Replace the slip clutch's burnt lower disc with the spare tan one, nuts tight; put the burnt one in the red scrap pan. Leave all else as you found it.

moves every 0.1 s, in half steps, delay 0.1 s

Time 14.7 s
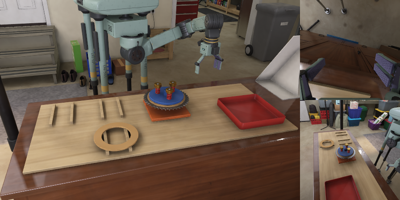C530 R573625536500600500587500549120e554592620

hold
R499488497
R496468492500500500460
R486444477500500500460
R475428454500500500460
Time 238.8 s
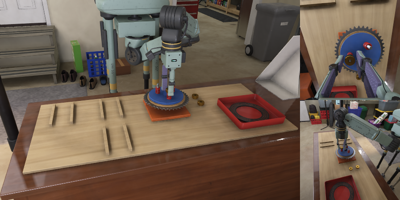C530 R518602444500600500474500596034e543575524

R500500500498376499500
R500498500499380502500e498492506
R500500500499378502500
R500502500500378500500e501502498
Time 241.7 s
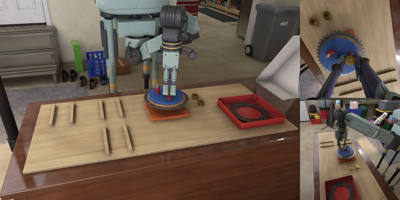C530 R518602444500600500466500406024e543573525

R498500499500618500500
R498500499500620500500
R498500499500620500500
R500500500500622500500
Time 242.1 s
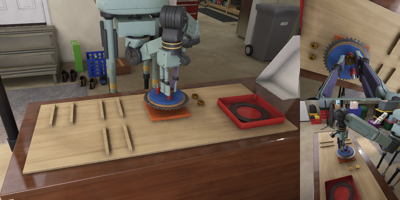C530 R518602444500600500411500454024e543576524

R500500500500622500500
R500500500500622500500
R500500500500620500500
R497500501500618500500
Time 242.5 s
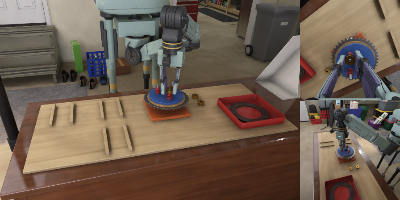C530 R518602444500600500408500539024e544580522

R497500501500622500500
R499500502500622500500e500502500
R499500502500620500500
R499500502500622500500e499496502
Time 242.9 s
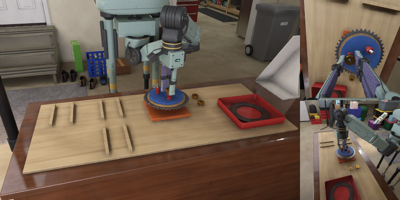C530 R518602444500600500481500598024e544582521

R499500502500624500500
R499500502498622499500e502498501
R499500502498620499500e501496503
R499500502500618500500
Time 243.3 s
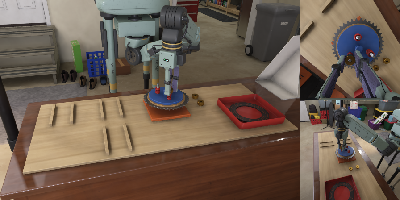C530 R518602444500600500556500583024e544582521

R500500500500606500500e500500500
R500500500500592500500
R500500500500574500500e501496504
R500500500500556500500
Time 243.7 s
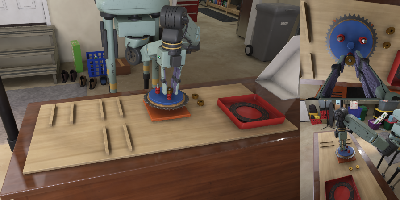C530 R518602444500600500597500526025e544582521

R500500500500534500500
hold
hold
R500500500498530499500
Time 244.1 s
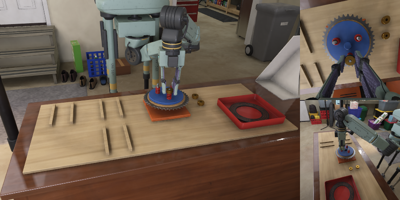C530 R518602445500600500600500506024e544582521

R500500500498554499500e502500501
R500500500500542500500
hold
hold
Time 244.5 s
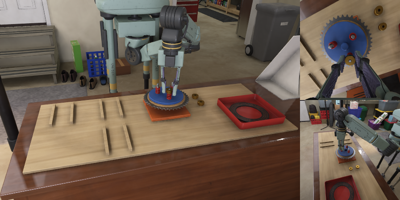C530 R518603445500600500598500482025e544582521

hold
R500500500500502500510
R500500500500502500509
hold
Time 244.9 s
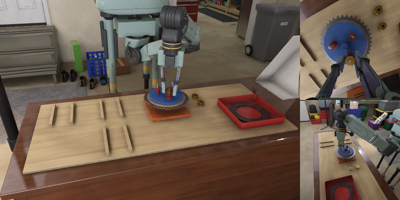C530 R518602444500600500598500481029e544582521

hold
hold
hold
R500482500e491480503
R502464501500496500500e484464505
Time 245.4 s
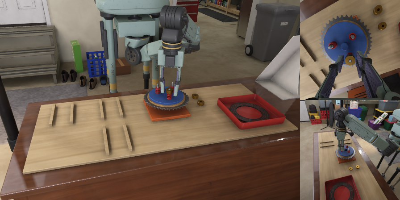C530 R518602444500600500598500481034e544581521

R511460506500472500500e488464511
R524472512500444500500e500474519
R544486520500418500500e515482532
R558496527500402500500e526486542
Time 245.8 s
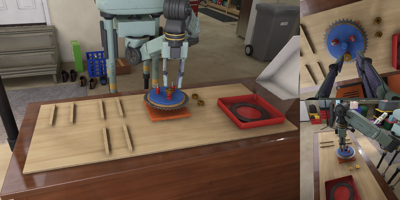C530 R521595446500600500600500508034e542575523

R565504532500392500500
R564510531500390500500
R564516531500390500500
R562522530500390500500
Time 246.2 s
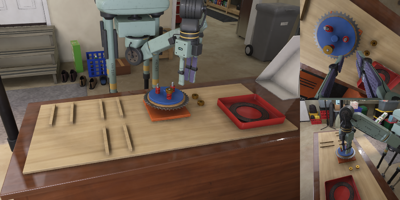C530 R534597453500600500565500576034e548573533

R560530528499390502500
R555538526500390500500
R547548524500390500500e519496544
R538556519500390500500e522510535
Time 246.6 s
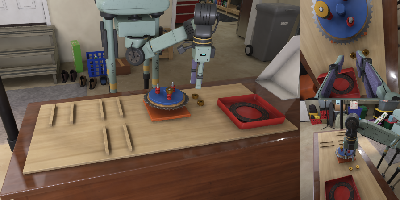C530 R546604459500600500491500600034e554572543

R529562514499392502500e526524525
R518562508499400502500e521520519
R509550505500422500500
R503532503500446500500e509512505
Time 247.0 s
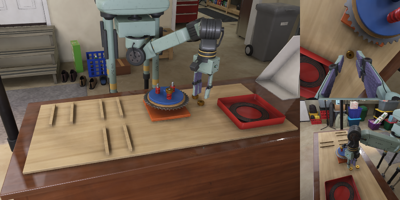C530 R552617461500600500422500563034e559575550

R500516500500472500500e506514500
hold
hold
hold
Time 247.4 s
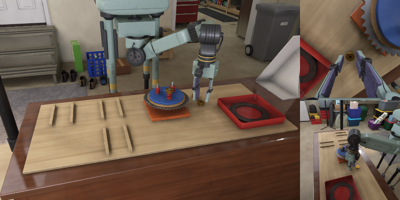C530 R552620461500600500415500552034e560577550

R502516501500500500500
R502532501
R502530501
R499518502500500500482
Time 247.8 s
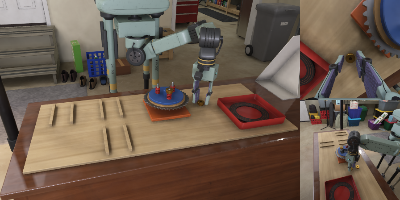C530 R552624461500600500415500552034e560578550

hold
R500502500
hold
hold
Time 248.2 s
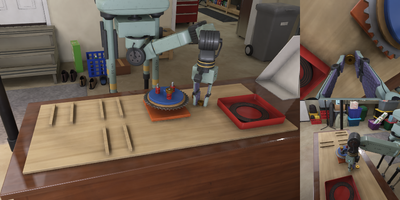C530 R552625462500600500415500552025e561579550

hold
hold
hold
hold
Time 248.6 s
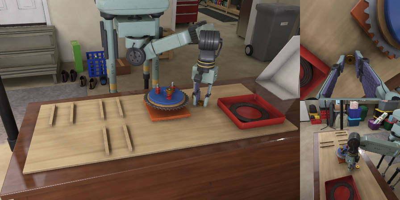C530 R552625462500600500415500552025e561579550

hold
R500480500
R500460500500496500500
R500450500500474500500
R497454501500448500500e490484493
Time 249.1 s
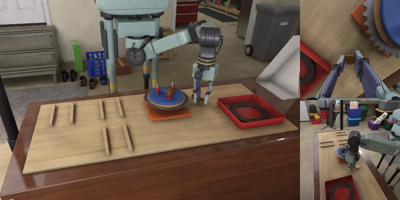C530 R552621462500600500414500551025e560578550

R494448500500420500500e489484490
R488442498500400500500e482474490
R480440498500390500500e479474487
R472442497500390500500e482484484
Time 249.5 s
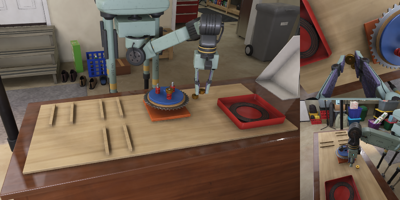C530 R551610461500600500400500500025e557573548

R463450497502390501500e478482483
R455454496502386501500e478480483
R447464495500388500500e480482485
R442474496500390500500e485492482
